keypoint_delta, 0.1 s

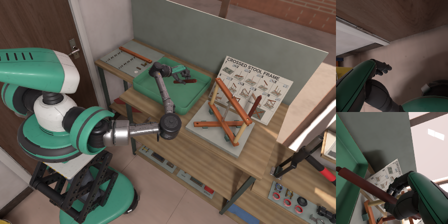R 147 749 909, 64 76 -10, 55 -37 75, 16, tips 15 31 124, 24 62 125, 6 62 125, -10 43 55, -22 42 51. L -752 1508 695, 43 88 -18, 89 -45 -4, 96, tips 15 12 123, 21 -106 124, 4 -106 125, -13 -107 122, -28 -104 102. Base. Camera 1829, 4 75 66, 100 -6 0

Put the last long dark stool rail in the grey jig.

R500500502508495510491506488t503525491i498488495m500487494r500500500l500500500 L500500500500500501500500501 B475509454
